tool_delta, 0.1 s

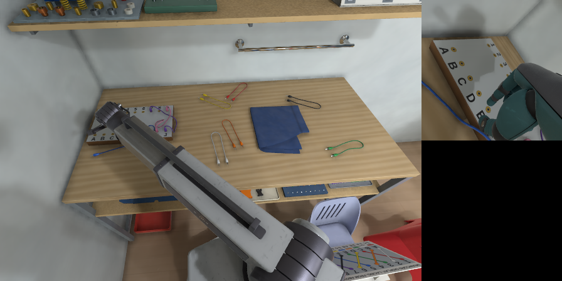R -393 678 553, 5 100 1, -51 1 86, 4, tips 15 31 122, 15 64 122, 6 36 87, -8 31 78, -19 32 70. Base. Head -5 53. Camera 1606, 0 80 60, 100 0 0

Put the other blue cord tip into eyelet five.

R518501500500518504499t500500500i500501500m500500500r500500500l501500499 B500500500
